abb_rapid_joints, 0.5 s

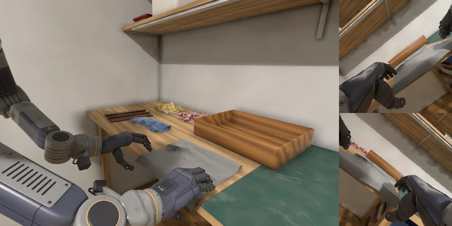R joints -98 46 145 99 70 -49 -117, 449 -133 763, 64 8 -77, 76 11 64, 73, tips 15 3 124, 21 91 125, 4 90 125, -13 91 122, -28 93 108. L joints 76 36 -146 99 -66 -61 107, 437 101 765, 64 -5 -77, -77 5 -64, 69, tips 15 -5 124, 21 -89 125, 4 -89 125, -13 -89 122, -28 -91 108. Torso joints 554. Base. Camera 198 -398 1070, 56 78 -27, 81 -58 1
T_ROB_R: MoveAbsJ [-97.6,45.8,145.5,98.6,70.2,-49.3,-117.1], vmax, fine, tool0;
T_ROB_R: g_MoveTo 72.9;
T_ROB_R: Set_thumb [14.5,2.7,124.1];
T_ROB_R: Set_index [21.2,91.0,124.9];
T_ROB_R: Set_middle [3.7,90.3,124.9];
T_ROB_R: Set_ring [-13.0,91.5,121.9];
T_ROB_R: Set_little [-27.8,92.6,108.0];
T_ROB_L: MoveAbsJ [76.4,36.4,-146.0,99.1,-65.6,-60.5,107.1], vmax, fine, tool0;
T_ROB_L: g_MoveTo 68.5;
T_ROB_L: Set_thumb [15.0,-5.2,124.1];
T_ROB_L: Set_index [21.3,-88.6,125.3];
T_ROB_L: Set_middle [3.7,-88.8,125.2];
T_ROB_L: Set_ring [-13.0,-89.3,121.8];
T_ROB_L: Set_little [-27.8,-91.0,108.4];
Set_torso [553.7];
Set_base [0.0,0.0,0.0];

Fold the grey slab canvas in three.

T_ROB_R: MoveAbsJ [-90.5,45.1,140.4,94.8,66.9,-49.5,-117.6], vmax, fine, tool0;
T_ROB_R: g_MoveTo 73.1;
T_ROB_R: Set_thumb [14.5,2.5,124.1];
T_ROB_R: Set_index [21.1,91.2,124.8];
T_ROB_R: Set_middle [3.8,89.7,124.9];
T_ROB_R: Set_ring [-12.9,91.7,121.9];
T_ROB_R: Set_little [-27.2,92.2,108.1];
T_ROB_L: MoveAbsJ [73.4,34.5,-139.2,94.8,-65.0,-55.9,107.2], vmax, fine, tool0;
T_ROB_L: g_MoveTo 68.3;
T_ROB_L: Set_thumb [15.0,-5.0,124.1];
T_ROB_L: Set_index [21.3,-89.0,125.3];
T_ROB_L: Set_middle [3.7,-89.0,125.3];
T_ROB_L: Set_ring [-12.9,-89.5,121.8];
T_ROB_L: Set_little [-27.8,-91.1,108.4];
